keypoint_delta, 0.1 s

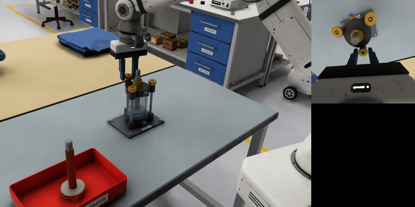R -63 445 953, 0 100 0, -87 0 -49, 32. Camera 611, 3 50 87, 100 -7 0

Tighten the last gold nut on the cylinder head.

R500500500468501490532500510
